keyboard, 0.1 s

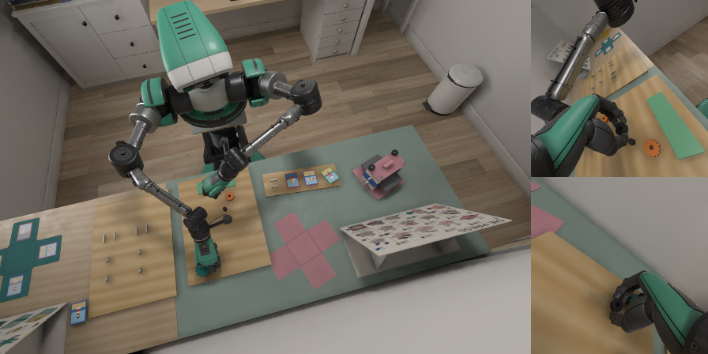R -225 997 140, 0 100 0, 20 0 -98, 22, tips 15 29 125, 24 66 125, 6 66 125, -10 41 65, -22 39 60. L -218 887 374, 1 100 1, 94 -1 35, 16, tips 14 -31 124, 24 -62 125, 5 -63 125, -10 -43 56, -22 -42 51. Base. Camera 1021, -3 90 43, 100 4 0

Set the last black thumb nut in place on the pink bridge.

R> x7 thumb 0 -2 0 middle 0 -2 0 L> x15
